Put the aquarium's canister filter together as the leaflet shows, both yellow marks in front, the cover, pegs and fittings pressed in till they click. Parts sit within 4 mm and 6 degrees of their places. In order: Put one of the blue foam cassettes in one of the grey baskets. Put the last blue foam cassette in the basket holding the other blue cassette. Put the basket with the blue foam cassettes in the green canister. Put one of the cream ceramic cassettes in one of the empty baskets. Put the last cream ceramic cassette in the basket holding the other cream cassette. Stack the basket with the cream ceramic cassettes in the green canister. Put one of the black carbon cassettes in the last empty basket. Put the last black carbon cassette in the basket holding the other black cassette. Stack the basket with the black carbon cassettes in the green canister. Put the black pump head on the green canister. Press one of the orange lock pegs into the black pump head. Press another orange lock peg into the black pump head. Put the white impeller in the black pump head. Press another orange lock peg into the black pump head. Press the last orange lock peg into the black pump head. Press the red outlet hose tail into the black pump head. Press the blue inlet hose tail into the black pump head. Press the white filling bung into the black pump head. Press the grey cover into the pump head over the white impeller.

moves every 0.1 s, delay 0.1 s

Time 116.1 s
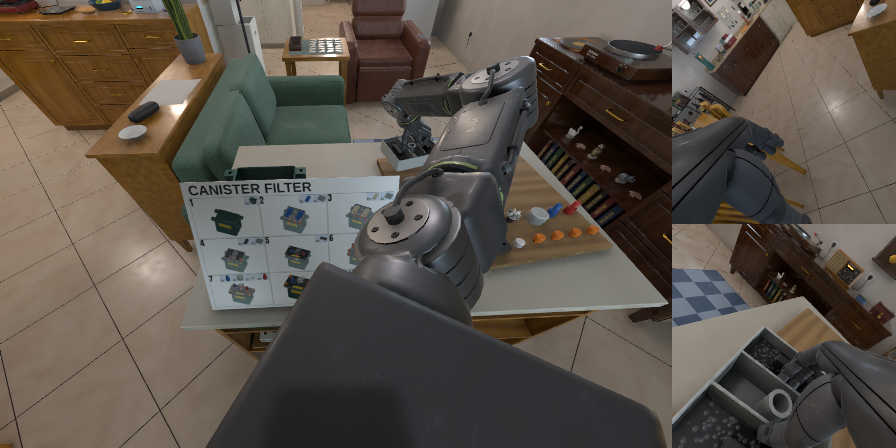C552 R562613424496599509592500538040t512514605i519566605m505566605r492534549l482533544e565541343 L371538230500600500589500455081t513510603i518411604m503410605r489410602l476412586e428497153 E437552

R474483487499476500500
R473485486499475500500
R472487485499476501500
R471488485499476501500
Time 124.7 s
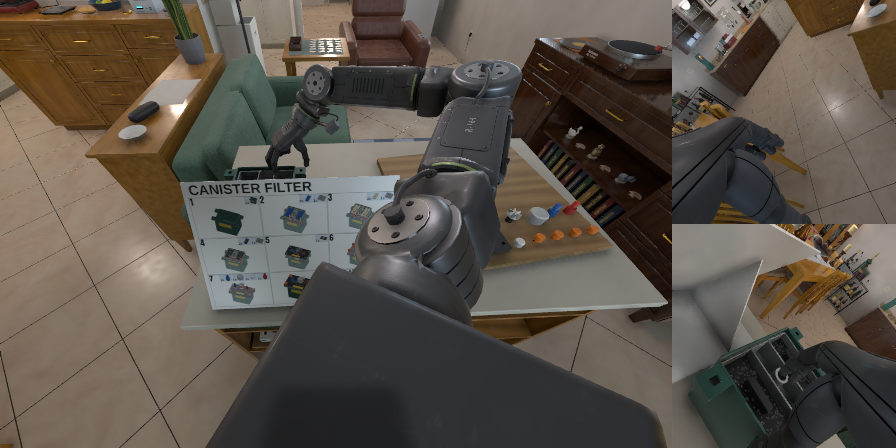C552 R478598378497600506408500460067t513500605i520579606m505578606r491534554l482533549e560543347 L371538231500600500589500455081t513510603i518411604m503410605r489410602l476412586e429497153 E437552

R556509508506479503500
R555515507505479503500
R553520507505479503500
R547526506505480504500
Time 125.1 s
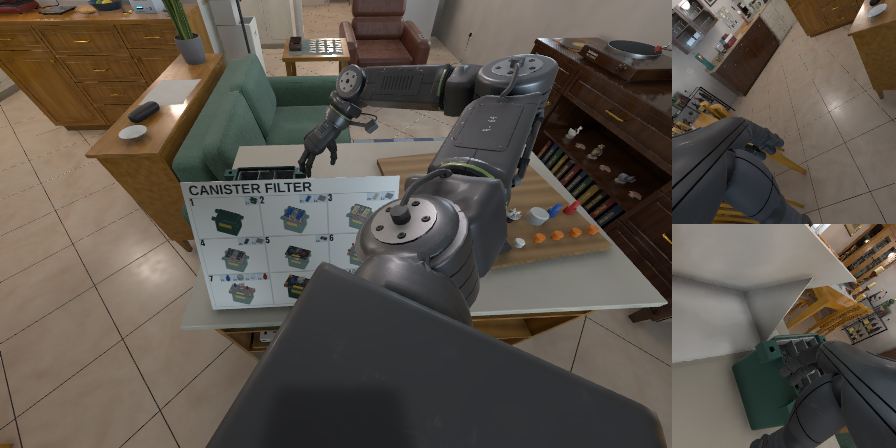C552 R496603381491599511421500439065t513501605i520578606m505578606r491534555l482532550e567541342 L371538231500600500589500455081t513510603i518411604m503410605r489410602l476412586e429497153 E437552

R539530505505482504500
R529529504504486503500
R519524502503489502500
R511515500
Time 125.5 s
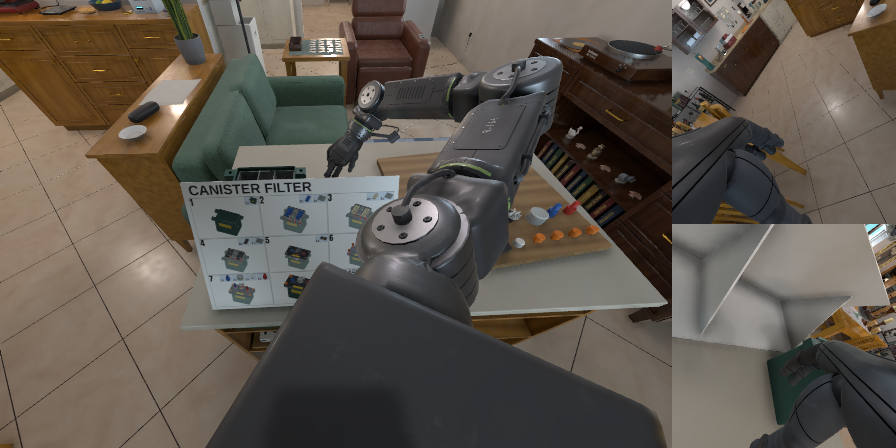C552 R507613383484598513433500425065t513501605i520578606m505578606r491534555l482532550e568542342 L371538231500600500589500455081t513510603i518411604m503410605r489410602l476412586e429497153 E437552

hold
R502501499500499500500
hold
hold
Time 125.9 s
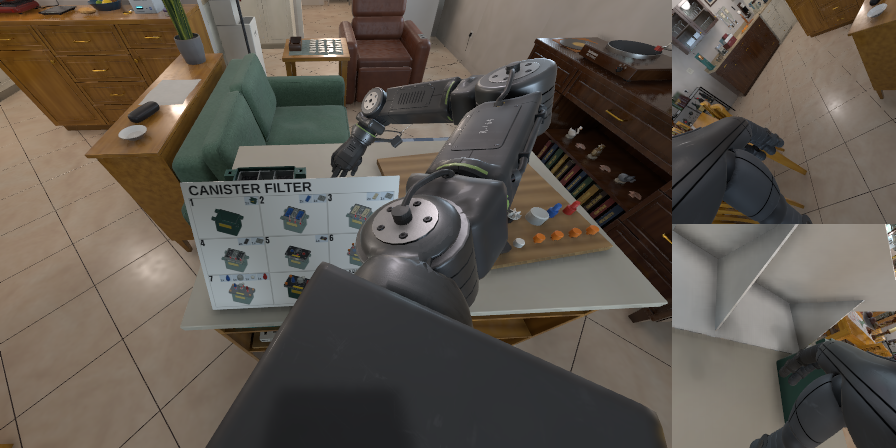C552 R508615383484598513436500424065t513501605i520578606m505578606r491534555l482532550e567542342 L371538231500600500589500455081t513510603i518411604m503410605r489410602l476412586e429497153 E437552

hold
B500500497
B502502489
B504504477
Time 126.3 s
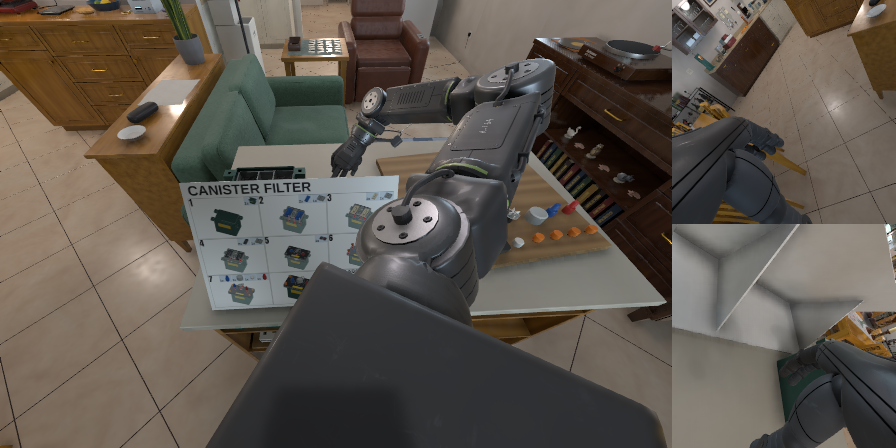C552 R508615383484598513436500423065t513501605i520578606m505578606r491534555l482532550e567542342 L371538231500600500589500455081t513510603i518411604m503410605r489410602l476412586e428497153 E437552

B506506465
B508507454
B510509444
B511510436
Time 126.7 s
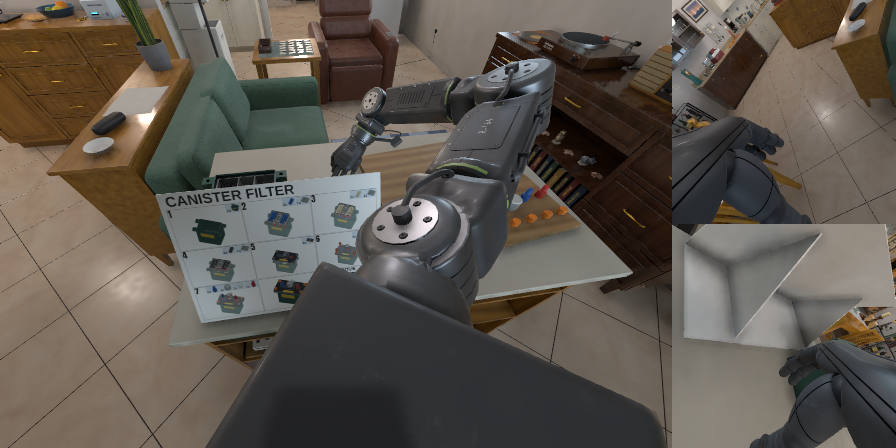C552 R508615383484598513436500423065t513501605i520578606m505578606r491534555l482532550e567542342 L371538231500600500589500455081t513510603i518411604m503410605r489410602l476412586e428497154 E437552

B512511430
B513512426
B513512424
B513512424
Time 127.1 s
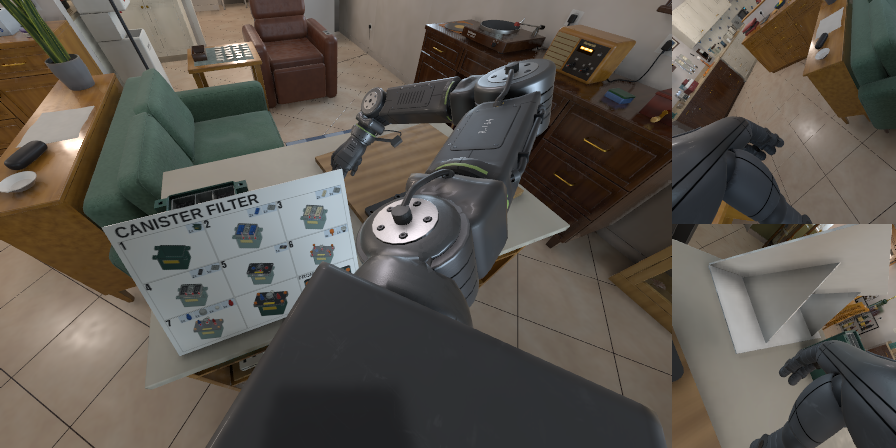C552 R508615383484598513436500424065t513501605i520578606m505578606r491534555l482532550e567542342 L371538231500600500589500455081t513510603i518411604m503410605r489410602l476412586e429497154 E437552

B513511426
B512511430
B511510436
B510509444
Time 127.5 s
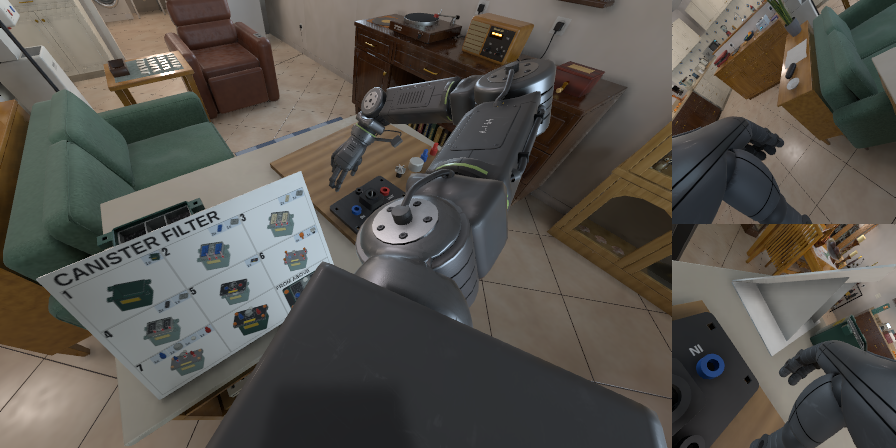C552 R508615383484598513436500424065t513501605i520578606m505578606r491534555l482532550e568542342 L371538231500600500589500455081t513510603i518411604m503410605r489410602l476412586e429497153 E437552

B508507454
B506506464
B504504476
B502502488
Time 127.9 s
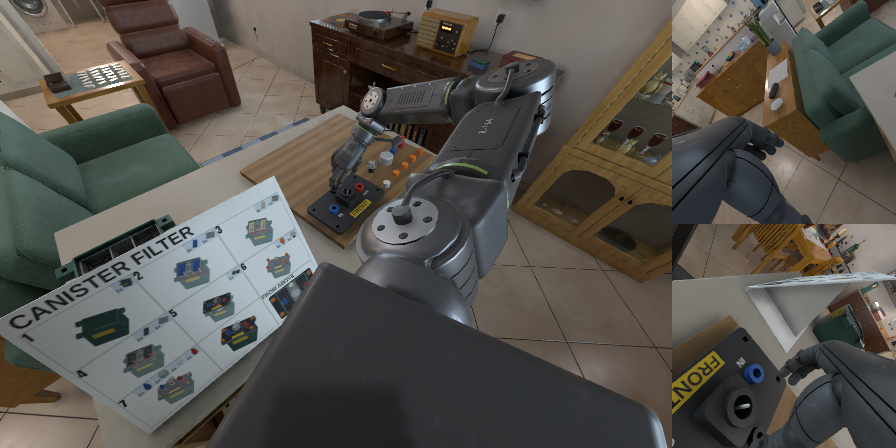C552 R508615383484598513436500424065t513501605i520578606m505578606r491534555l482532550e568542342 L371538231500600500589500455081t513510603i518411604m503410605r489410602l476412586e429497153 E437552

hold
hold
hold
hold
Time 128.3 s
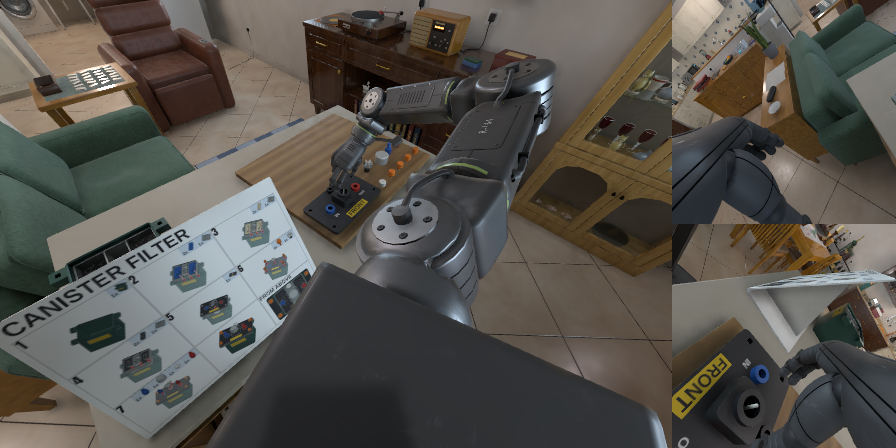C552 R508615383484598513436500423065t513501605i520578606m505578606r491534555l482532550e567542342 L371538231500600500589500455081t513510603i518411604m503410605r489410602l476412586e429497153 E437552

R500508498
R500518497
R501527496500499500500
R501530497
R501526498
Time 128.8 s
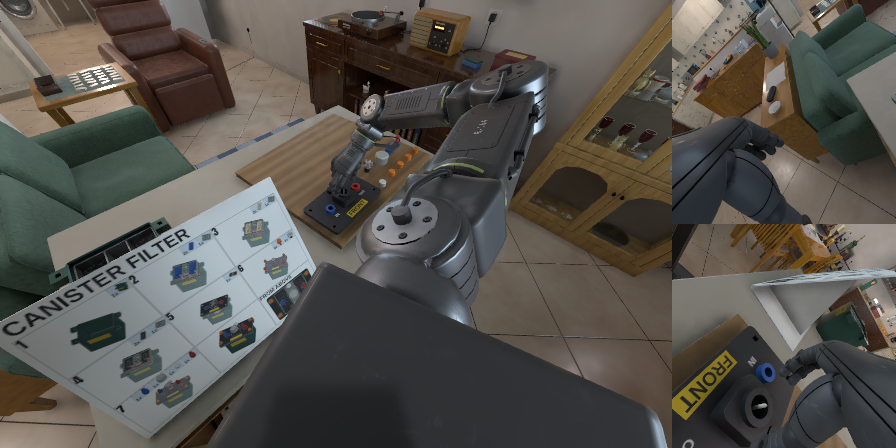C552 R508621383484598513436499423065t513501605i520578606m505578606r491534555l482532550e565544344 L371538231500600500589500455081t513510603i518411604m503410605r489410602l476412586e429497153 E437552

R501520498
R501511499501500499500
hold
hold
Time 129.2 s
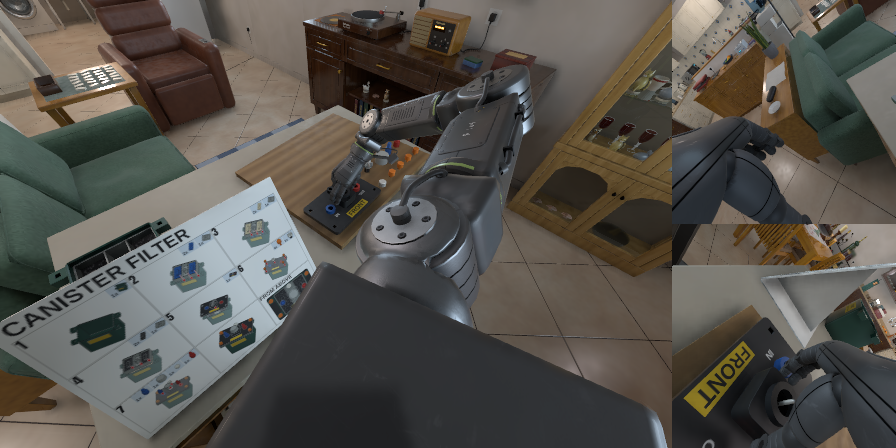C552 R508628382484598513436500423065t513501605i520578606m505578606r491534555l482532550e563546345 L371538231500600500589500455081t513510603i518411604m503410605r489410602l476412586e429497153 E437552

hold
Rt500502500i500498500m500498500
Rt500504500i500496500m500495500
Ri500496500
Rt500504500i500496500m500495500
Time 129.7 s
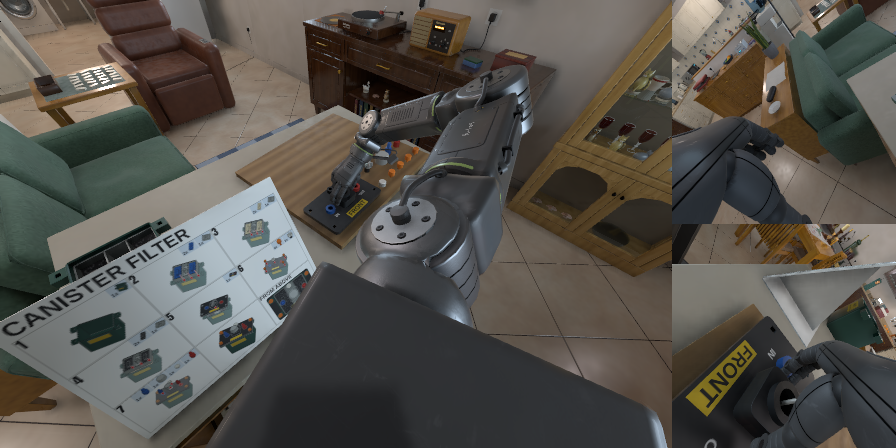C552 R508628383484598513436500423060t513503605i520575606m505575606r491534555l482532550e563546345 L371538231500600500589500455081t513510603i518411604m503410605r489410602l476412586e429497153 E437552

Rt500504500i500496500m500495500
Ri500496500m501500500
R501500499t499504500i500501500
Rt500507500i500497500m500495499
Rt501523497i499488499m499486497r500500498l500501499
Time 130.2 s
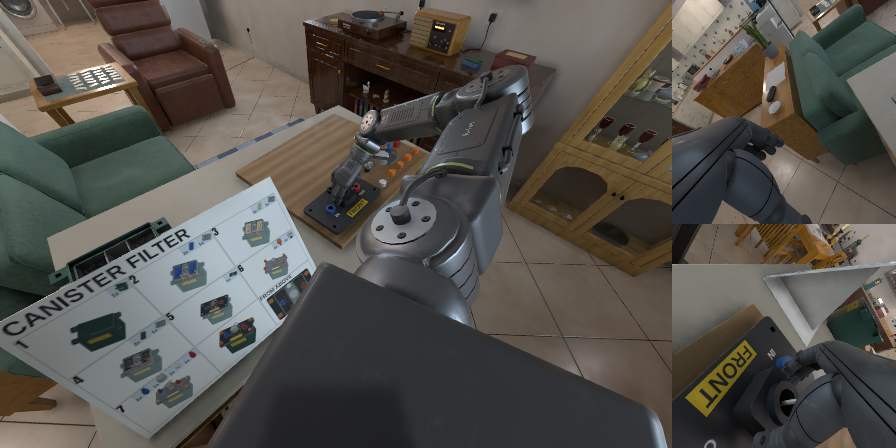C552 R508628383484598513436500423053t513508605i520573605m505573605r491534555l482532550e563546345 L371538231500600500589500455081t513510603i518411604m503410605r489410602l476412586e429497153 E437552

Rt503538490i499479497m499479494l501500498
R500498499t504541487i499477497m499477494r500500497
R500491499t504542486i498476496m500476494l501500498
R499481499i498476496r500500498l500500498
R494468499r500500498l500500498
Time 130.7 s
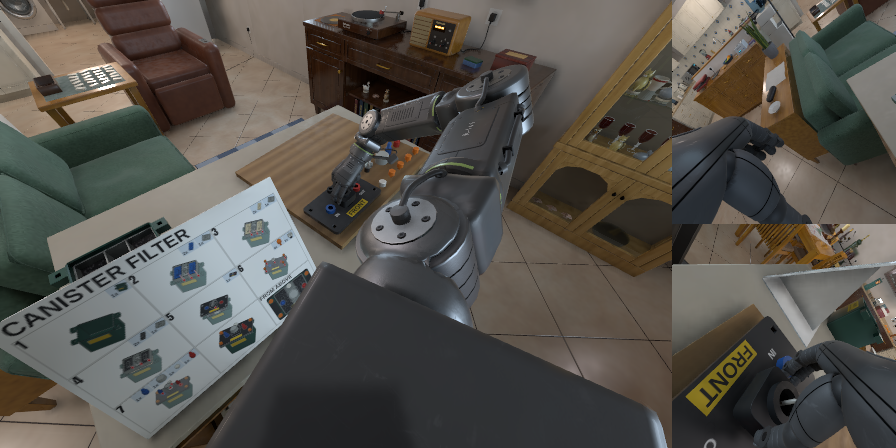C552 R508626382485598513436500423050t514509605i520571605m506571605r492534552l483533547e564545344 L371538231500600500589500455081t513510603i518411604m503410605r489410602l476412586e429497153 E437552

R486458498501501501500t503542485r500500498l500500498
R471453499
R456455500501502501500m499477493r500500498l500501498
R445461502
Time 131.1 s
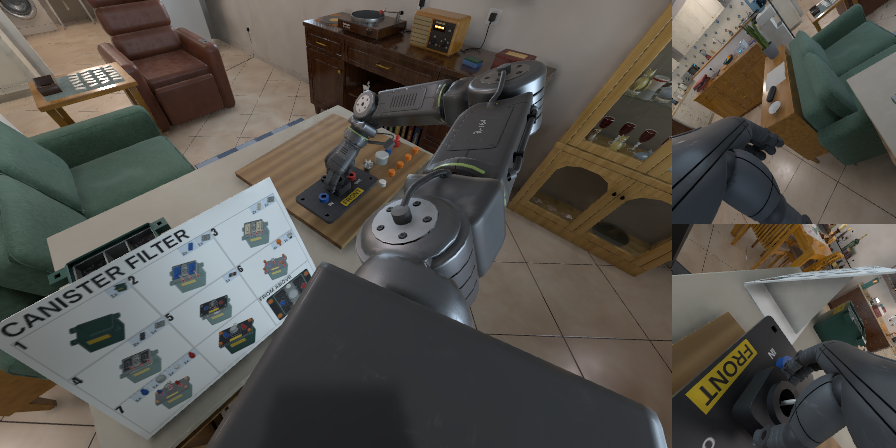C552 R500613383484598514435501424050t514509605i520571605m506571605r492533550l482533545e564544344 L371538230500600500589500455081t513510603i518411604m503410605r489410602l476412586e428497153 E437552

R439467503501502501500
R438469503r500501498l500501499
R438470502501502501500
R438470500
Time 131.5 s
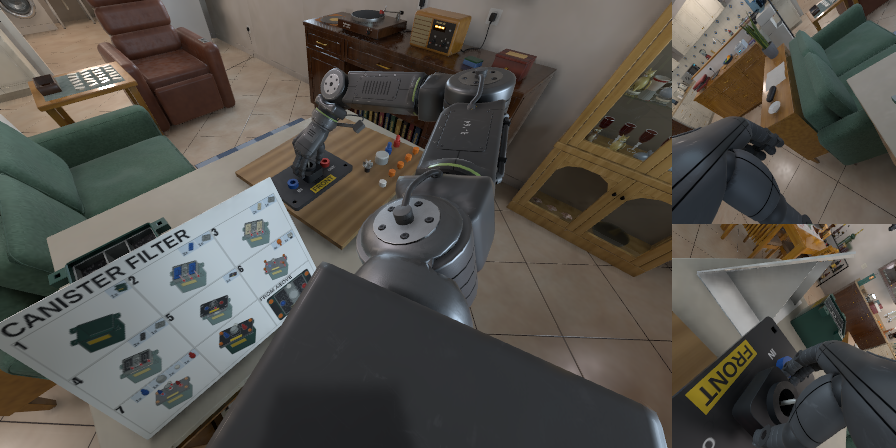C552 R479603384484598515434501425050t514509605i520571605m505571605r492534548l482534543e555548350 L371538230500600500589500455081t513510603i518411604m503410605r489410602l476412586e429497153 E437552

R437471498501502501500
R436472494502502501500
R436473490r500501500l500501500
R437474484502502501500
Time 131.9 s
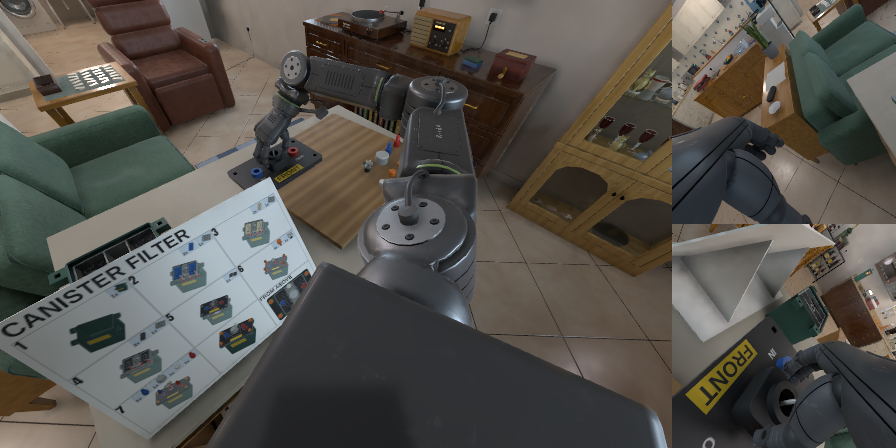C552 R457594384485597516432502426050t514509605i520571605m505571605r492534548l482535543e539553355 L371538230500600500589500455081t513510603i518411604m503410605r489410602l476412586e429497153 E437552

R438476479e453502507
R440479472502502502500
R442481466t502542485r500501499
R446485460502501501500
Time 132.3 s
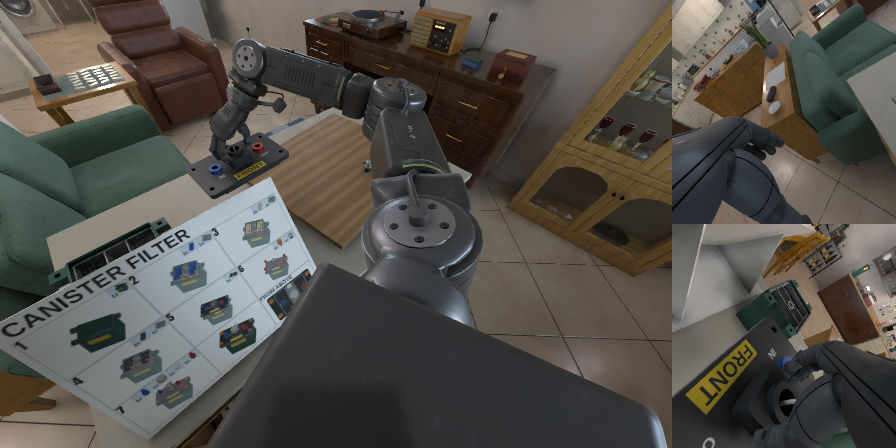C552 R436588376484597518431502428050t514509605i520571605m505571605r492535547l482535543e524554357 L372538230500600500589500455081t513510603i518411604m503410605r489410602l476412586e429497153 E437552

R449488455501501501500
R453491450501502501500
R456494446501502501500
R459495443e467498495
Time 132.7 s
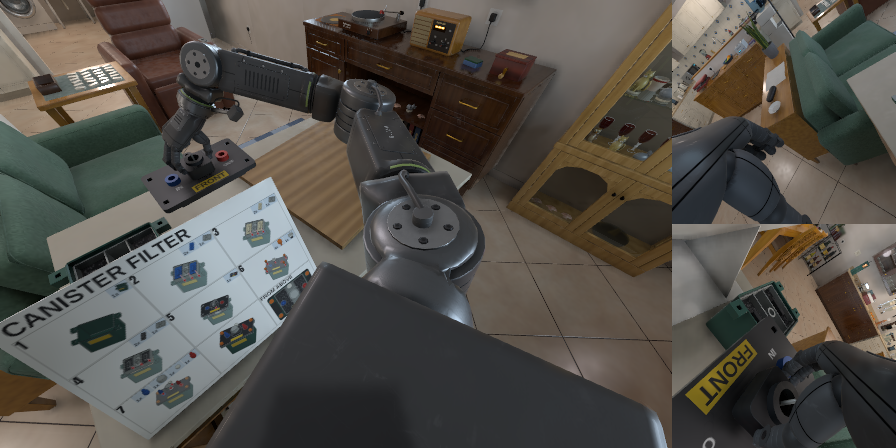C552 R419585361485597520429503429050t514509605i520571605m505571605r492536547l482535543e512554357 L372538230500600500589500455081t513510603i518411604m503410605r489410602l476412586e430497153 E437552

R461497441501501501500e465498493
R462498441501501501500e465497492
R462501442501501502500
R463506446501501501500
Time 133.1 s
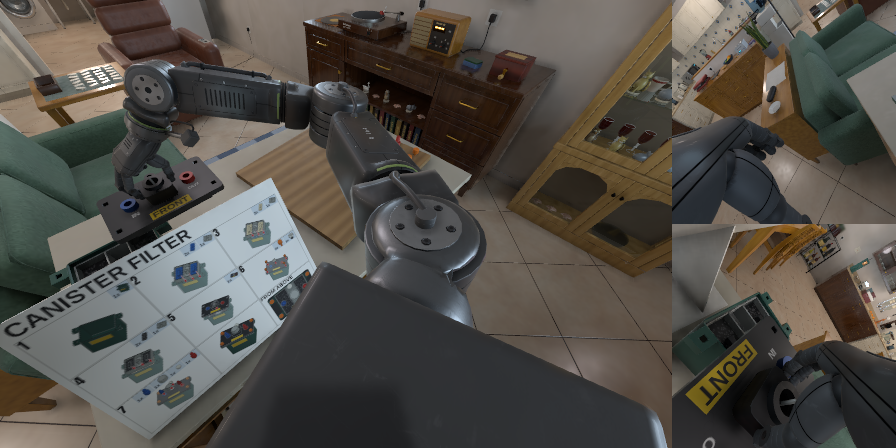C552 R405585342484597521428503430050t514509605i520571605m505571605r492536547l482535543e500553354 L372538230500600500589500455081t513510603i518411604m503410605r489410602l476412586e430497153 E437552

R465510452501501501500
R472514463501501501500
R480516475501501501500
R489511487
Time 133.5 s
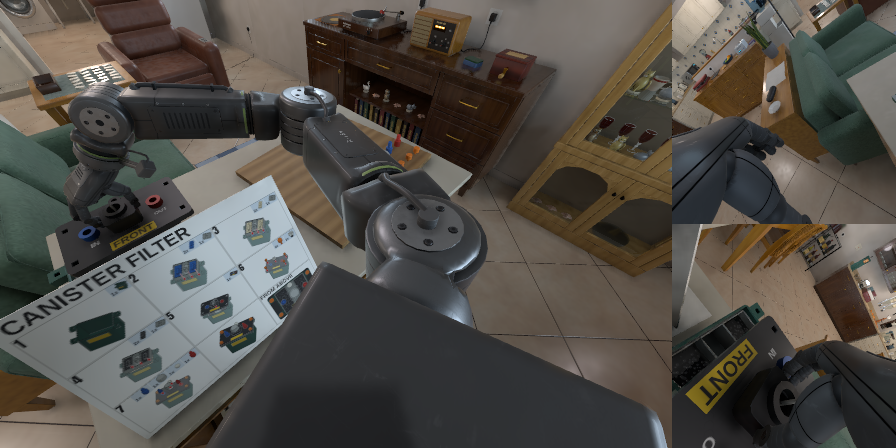C552 R395590328484596522427504431050t514509605i520571605m505571605r492536547l482535543e489555350 L372537230500600500589500455081t513510603i518411604m503410605r489410602l476412586e430496153 E437552

hold
R501500498
hold
hold
